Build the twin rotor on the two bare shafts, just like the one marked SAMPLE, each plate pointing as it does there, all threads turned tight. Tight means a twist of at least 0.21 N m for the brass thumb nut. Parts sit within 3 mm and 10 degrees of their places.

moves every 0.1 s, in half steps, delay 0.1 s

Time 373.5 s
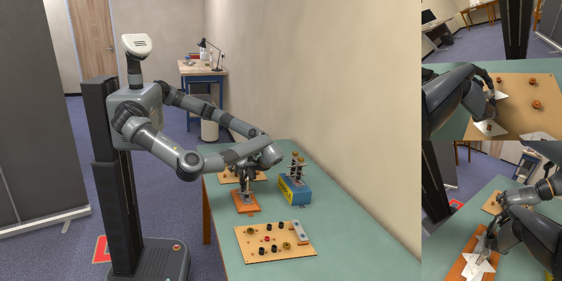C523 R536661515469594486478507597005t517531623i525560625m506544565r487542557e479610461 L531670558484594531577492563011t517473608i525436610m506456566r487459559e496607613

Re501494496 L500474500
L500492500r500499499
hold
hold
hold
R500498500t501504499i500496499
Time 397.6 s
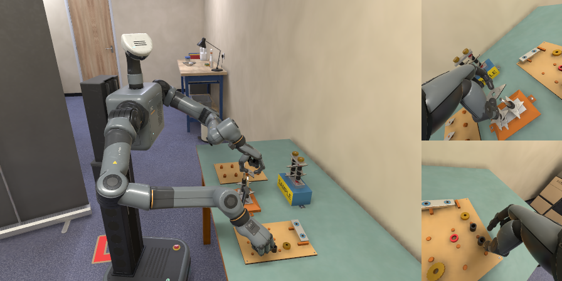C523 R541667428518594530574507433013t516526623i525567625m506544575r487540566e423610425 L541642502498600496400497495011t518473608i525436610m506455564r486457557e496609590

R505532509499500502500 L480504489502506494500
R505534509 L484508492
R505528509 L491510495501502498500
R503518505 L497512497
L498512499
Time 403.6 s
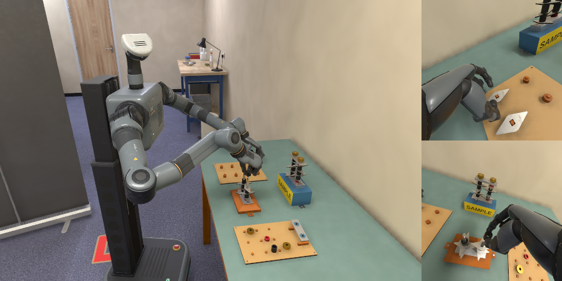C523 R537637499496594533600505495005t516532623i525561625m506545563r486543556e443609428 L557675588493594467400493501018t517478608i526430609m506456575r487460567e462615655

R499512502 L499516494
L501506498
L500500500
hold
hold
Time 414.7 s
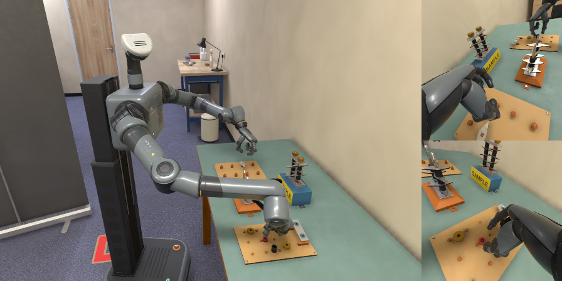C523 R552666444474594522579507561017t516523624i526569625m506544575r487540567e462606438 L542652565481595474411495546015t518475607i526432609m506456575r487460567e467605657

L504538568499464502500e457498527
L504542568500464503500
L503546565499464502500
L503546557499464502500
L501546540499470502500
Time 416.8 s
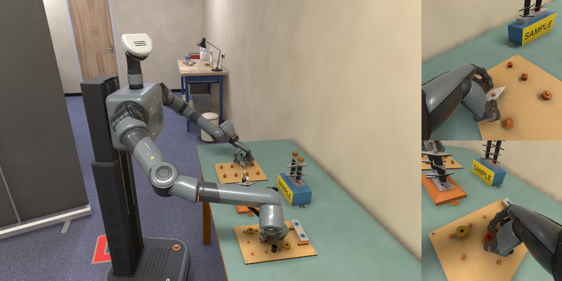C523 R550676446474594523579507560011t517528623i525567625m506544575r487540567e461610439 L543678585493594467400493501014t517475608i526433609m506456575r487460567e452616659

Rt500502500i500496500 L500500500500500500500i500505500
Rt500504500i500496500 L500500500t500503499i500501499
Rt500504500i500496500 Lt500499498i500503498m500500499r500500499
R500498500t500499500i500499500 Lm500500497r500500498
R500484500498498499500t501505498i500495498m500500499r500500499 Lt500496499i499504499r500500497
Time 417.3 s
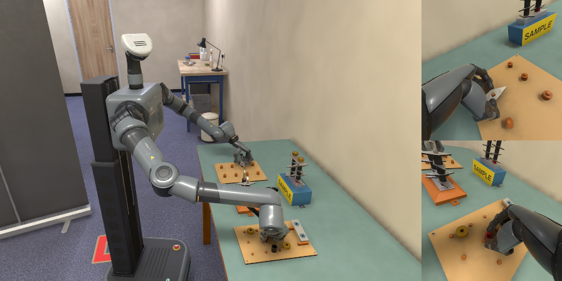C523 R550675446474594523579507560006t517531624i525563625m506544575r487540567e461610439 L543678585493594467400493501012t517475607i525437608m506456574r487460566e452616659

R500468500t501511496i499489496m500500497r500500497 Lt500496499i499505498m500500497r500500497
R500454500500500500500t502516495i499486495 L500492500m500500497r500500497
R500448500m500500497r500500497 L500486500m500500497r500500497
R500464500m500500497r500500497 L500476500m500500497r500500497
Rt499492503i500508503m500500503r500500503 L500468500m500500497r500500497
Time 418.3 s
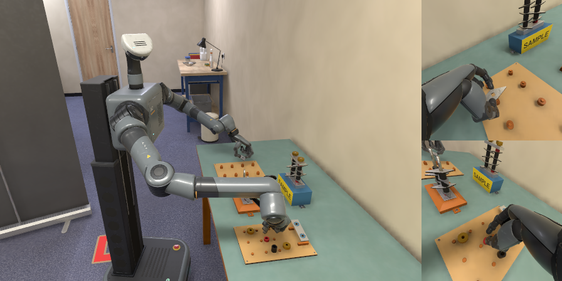C523 R550665446474594522579507561000t517538624i524557625m506544575r487540567e458607436 L542667585493594467400493501011t517474608i525436609m506456565r487459558e453611661

Ri500496500
R505498497t500491500i500506500
R515492494t500485500i501513500
R519496492t500483500i501515500
R514512496t500489500
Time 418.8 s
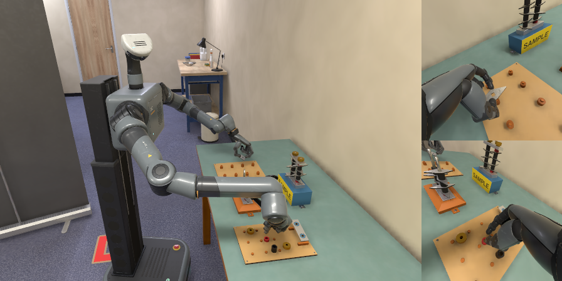C523 R552664445475594522579507561006t517531624i525562625m506544575r487540567e462606438 L542667585493594467400493501012t517474608i525436609m506455565r487458557e453611661

R507518498
hold
R498502499500500500500
hold
hold
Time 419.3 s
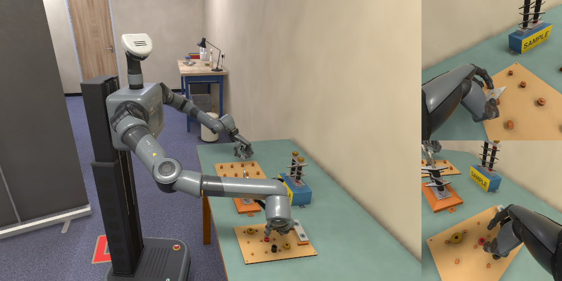C523 R554667444474594522579507561017t517523624i526570625m506544575r487540567e464607439 L543667585493594467400493501012t517474608i525436609m506455565r487458557e453611661

R496520505
R492540506
R491544508
R492532506
R495518506
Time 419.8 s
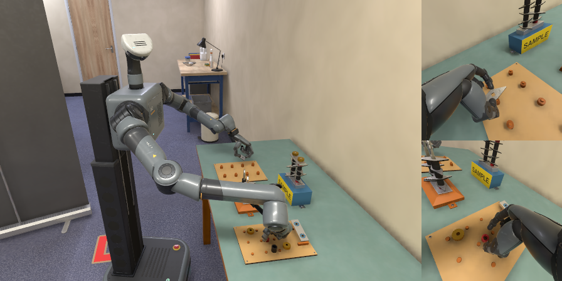C523 R552674446474594522579507561017t517523624i526570625m506544575r487540567e463610441 L543667585493594467400493501012t517474608i525436609m506455565r487458557e453611661

hold
R500500500
hold
Rt500504500i500498500
R499500502t500506500i499496500
R499502502t500506500
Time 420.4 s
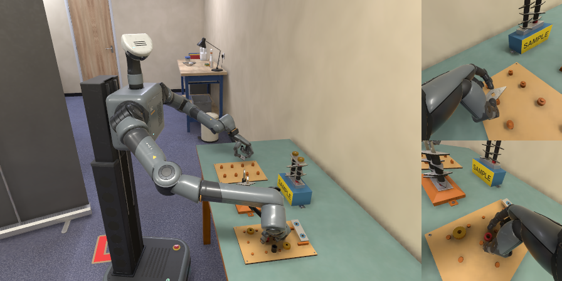C523 R552676446474594522579507561015t517525624i525569625m506544575r487540567e463610441 L543667585493594467400493501012t517474608i525436609m506455565r487458557e453611661

Rt500505500i499495500
Rt500504500i499495500
Rt500505500
Rt500505500i499495500
Rt501503499i500497499
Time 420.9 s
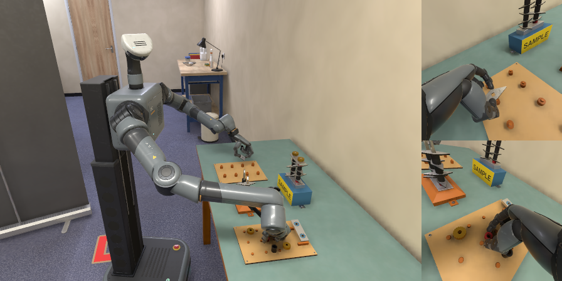C523 R552676446474594522579507561006t516531624i525563625m506544575r487540567e463610441 L543667585493594467400493501012t517474608i525436609m506455565r487458557e453611661

R498500499t501506498i499493498m500500498r500500498 Lt502497498
R500486500t501510497i499489496m500500497r500500497
R500468500t501508497i499492497
R500452500t501505498i499495498m500500497r500500497
R500450500t502503499i500497499m500500497r500500497
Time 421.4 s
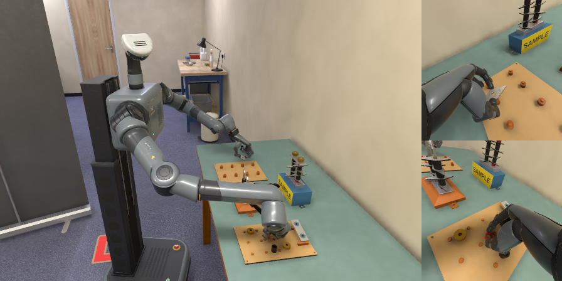C523 R552670446474594522579507561005t516532623i525562625m506544572r487540563e461609438 L543667585493594467400493501012t518474608i525436609m506455565r487458557e453611661

R500466500m500500497
Rm500500497r500501498
hold
hold
R497486523500510500500
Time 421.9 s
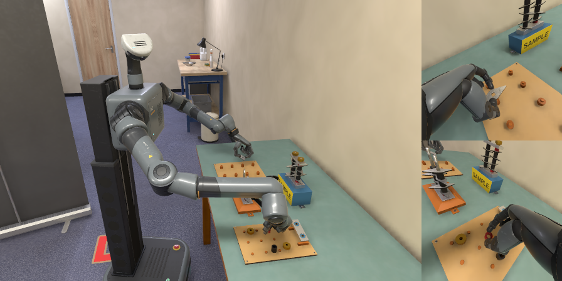C523 R552665446474594522579507561005t517531623i525562625m506544568r487541560e460608437 L543667585493594467400493501012t518474608i525436609m506455565r487458557e453611661

R490470549500522500500
R484458570500528500500t501505499i500496499e438498462
R482452581500532500500t501506499i500495499m500500499r500500499
R483450587500534500500t501507498i500494498m500500498r500501498
R484450588501534498500t501507498i499492498m500500497
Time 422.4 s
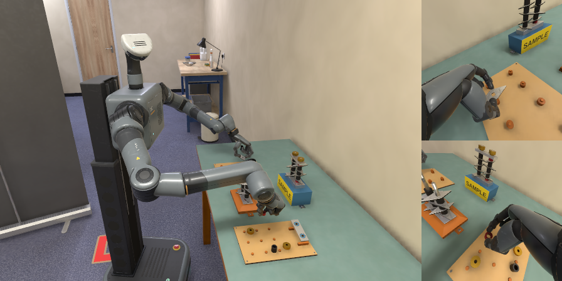C523 R547654465481594528592507538005t517532623i525562625m506544567r487542560e445607429 L542667585493594467400493501012t518474608i525436609m506455565r487458557e453611661

R486450589501534498500t501508498i499491497r500501498
R484450588500536500500t501509498i499490497m500501498r500501498
R481450588502536501500t502509498
R484452585502534501500t502510497
R487460572500528500500t503510497
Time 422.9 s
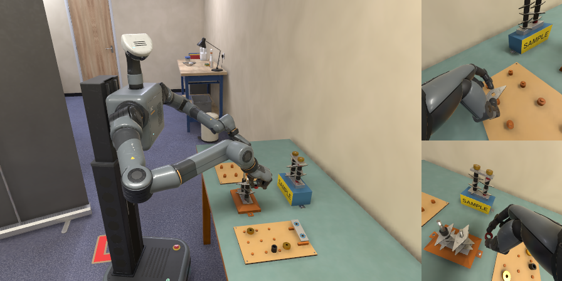C523 R542640489491594533600507506005t516532623i525561625m506545564r486543557e443607427 L542667585493594467400493501012t518474608i525436609m506455565r487458557e453611661

R491468555500522500500
R494482529501512498500
Lt499497498
R500500500502500501500t502508498i499492497
R500500500t502505499i500495498
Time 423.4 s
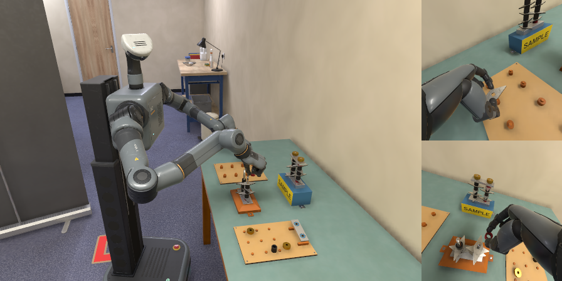C523 R541636497495594534600507495005t516532623i525562625m506545564r486543557e445609429 L542667585493594467400493501012t517473608i525436609m506455565r487458557e453611661

R499502502t502504500i500496499m500499501r500499501
R488504508t502504499m500499502r500499502
R479508516m500499503
R479512516503500500500r500499502
R485512511
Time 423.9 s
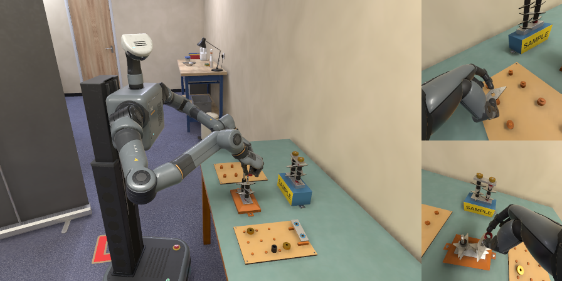C523 R537637499495593535600507495005t517532623i525562625m506544567r487542559e443610429 L542667585493594467400493501011t517473608i525436609m506455565r487458557e453611661

R492514506
R497516500
R500510500
hold
hold
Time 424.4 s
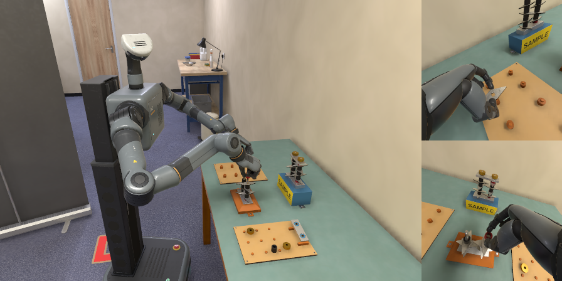C523 R537640500495593536600507496005t517532623i525562625m506544567r487541560e442611429 L543667585493594467400493501011t517473608i525436609m506455565r487458557e453611661

hold
R500510500
R498520499
R498526499
R500526500
R500522500
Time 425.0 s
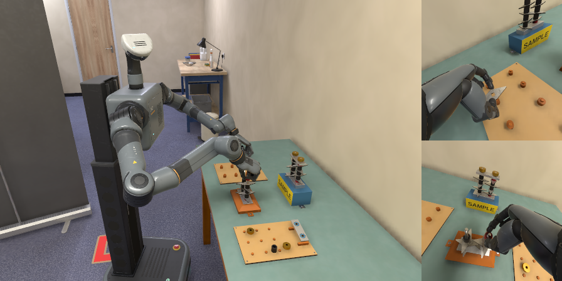C523 R537644500495593536600507495005t517532623i525562625m506544567r487541560e441612429 L543667585493594467400493501011t517473608i525436609m506455565r487458557e453611661

R500516500
R500510500498500499500
hold
Rt500504499m500500501
hold
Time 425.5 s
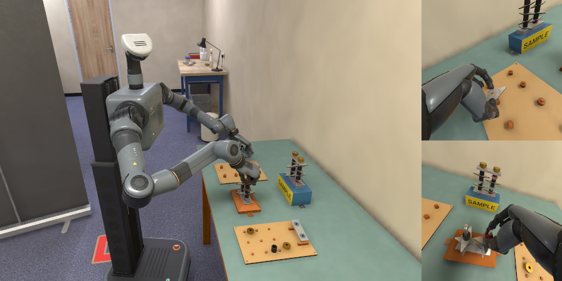C523 R537647500496593535600506496005t517532623i525562625m506544567r487541560e440614430 L542667585493594467400493501011t517473608i525436609m506455565r487458557e453611661

Rt500503499i500496499 L499498494
R498500499t500501500i500499500m500500499 L497488472
R498498499t501500500i500501500m500500499 L497478443
Rt501499500i500501500 L498470421502498501500
R500494500t501498500i500502500 L495464405
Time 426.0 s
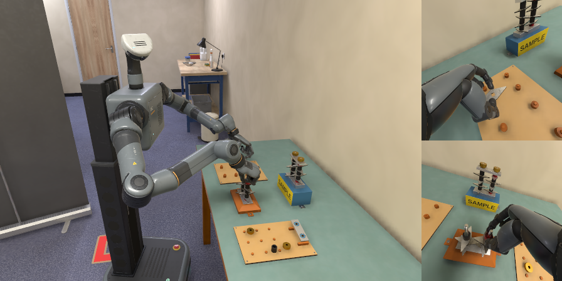C523 R536647500496593535600507495006t517531623i525564625m506544567r487541560e440614430 L542664577493594467400493501011t517473608i525436609m506455565r487458557e458616656

R501466498t500497500i500502500 L495460400502498501500t502497498
R504440493t500496500i500503500 L493462401t502496498i500507497m500500499
R509452461500508500500m500500503r500499503 L493462401t502495498r500499499e558516436
R514480426499516502500m500500505r500499505 L495462400500498503500t501494497i499508496e560510430
R517510405500522500500t500499500m500500506r500499505 L496462398t501493497i499509496e558508423
